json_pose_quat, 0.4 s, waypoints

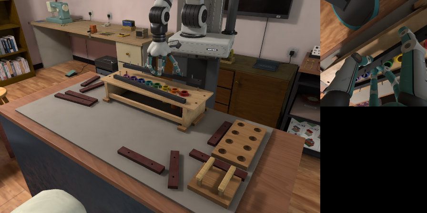R 404 -67 167, 0 -1 -100, 99 -16 0, 12, tips 0 -15 145, 90 -29 145, 7 12 144, -7 12 144, -95 -31 143. Base. Camera 1354 310 571, -81 -32 -50, -36 93 0
{"arm": {"position": [0.404, -0.067, 0.167], "rotation": [0.002, 0.762, 0.648, -0.003], "gripper": 0.012, "thumb": [0.000, -0.015, 0.145], "index": [0.090, -0.029, 0.145], "middle": [0.007, 0.012, 0.144], "ring": [-0.007, 0.012, 0.144], "little": [-0.095, -0.031, 0.143]}, "base": [0.000, 0.000, 0.000]}

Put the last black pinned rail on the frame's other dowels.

{"arm": {"position": [0.403, -0.066, 0.160], "rotation": [-0.002, 0.762, 0.648, -0.002], "gripper": 0.000, "thumb": [0.000, 0.011, 0.126], "index": [0.089, -0.029, 0.145], "middle": [0.005, -0.009, 0.133], "ring": [-0.004, -0.009, 0.132], "little": [-0.100, -0.032, 0.140]}}
